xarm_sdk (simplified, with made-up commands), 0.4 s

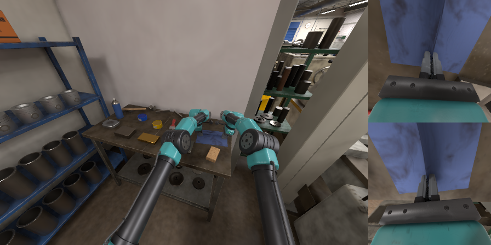R 830 -180 18, 1 26 -97, 100 -1 0, 3. L 834 5 18, 1 -26 -97, -100 1 -1, 3. Camera 57 14 659, 81 13 -57, 16 -99 0
right.set_servo_cartesian([830.0, -179.5, 18.3, 179.9, -15.2, 89.4])
right.set_gripper_position(26)
left.set_servo_cartesian([834.3, 5.3, 18.1, -179.5, -14.9, -90.5])
left.set_gripper_position(28)

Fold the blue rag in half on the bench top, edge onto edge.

right.set_servo_cartesian([829.9, -179.6, 20.9, 179.9, -15.2, 89.4])
right.set_gripper_position(7)
left.set_servo_cartesian([834.5, 5.4, 19.6, -179.5, -14.9, -90.7])
left.set_gripper_position(42)
